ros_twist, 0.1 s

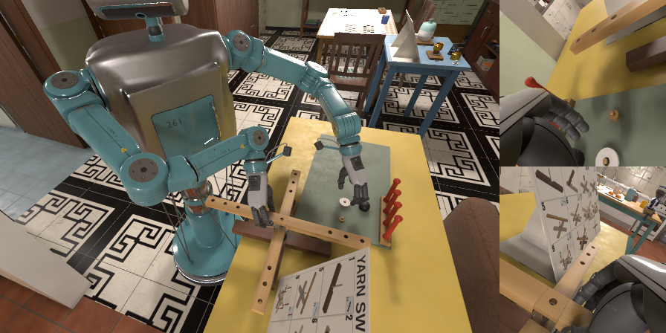R 465 50 110, 27 18 -95, 59 -80 2, 24, tips 16 26 124, 22 65 125, 5 65 125. L 528 328 64, 0 0 -100, -96 28 0, 55, tips 15 -12 124, 21 -82 126, 4 -81 125. Base. Camera 759 -207 678, -60 41 -69, 59 81 -4

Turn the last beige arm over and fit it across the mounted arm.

right_twist: {linear: {x: 0.002, y: 0.001, z: -0.028}, angular: {x: 0.08, y: -0.04, z: 0.00}}
right_gripper: {position: 0.009}
right_thumb: {thumb_x: 0.000, thumb_y: 0.000, thumb_z: 0.000}
right_index: {index_x: 0.000, index_y: 0.000, index_z: 0.000}
right_middle: {middle_x: 0.000, middle_y: 0.000, middle_z: 0.000}
left_twist: {linear: {x: 0.000, y: 0.000, z: 0.000}, angular: {x: 0.00, y: 0.00, z: 0.00}}
left_gripper: {position: 0.055}
left_thumb: {thumb_x: 0.000, thumb_y: 0.000, thumb_z: 0.000}
left_index: {index_x: 0.000, index_y: 0.000, index_z: 0.000}
left_middle: {middle_x: 0.000, middle_y: 0.000, middle_z: 0.000}
cmd_vel: {linear: {x: 0.000, y: 0.000}, angular: {z: 0.00}}
